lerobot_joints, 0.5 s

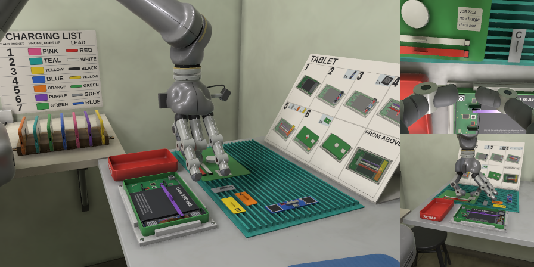R joints -25 36 -64 111 19 66 27, 505 -213 863, -1 -3 -100, -19 -98 3, 19, tips 0 -23 158, 30 124 158, 0 20 160, -30 123 158. Torso joints 638. Camera 146 -830 1152, 51 81 -31, 85 -53 0
{"j1.pos": -25.3, "j2.pos": 36.1, "j3.pos": -63.5, "j4.pos": 111.3, "j5.pos": 19.3, "j6.pos": 66.0, "j7.pos": 27.1, "grip.pos": 13, "thumb_x.pos": 0.0, "thumb_y.pos": -22.8, "thumb_z.pos": 158.3, "index_x.pos": 30.3, "index_y.pos": 123.8, "index_z.pos": 157.8, "middle_x.pos": 0.0, "middle_y.pos": 19.7, "middle_z.pos": 160.2, "ring_x.pos": -30.3, "ring_y.pos": 123.4, "ring_z.pos": 158.2, "t1.pos": 637.6}

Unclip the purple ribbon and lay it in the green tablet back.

{"j1.pos": -16.5, "j2.pos": 31.6, "j3.pos": -64.8, "j4.pos": 116.9, "j5.pos": 18.5, "j6.pos": 63.3, "j7.pos": 15.4, "grip.pos": 13, "thumb_x.pos": 0.0, "thumb_y.pos": -22.6, "thumb_z.pos": 158.4, "index_x.pos": 30.3, "index_y.pos": 124.4, "index_z.pos": 157.0, "middle_x.pos": 0.0, "middle_y.pos": 19.8, "middle_z.pos": 159.7, "ring_x.pos": -30.3, "ring_y.pos": 125.3, "ring_z.pos": 156.2, "t1.pos": 637.4}
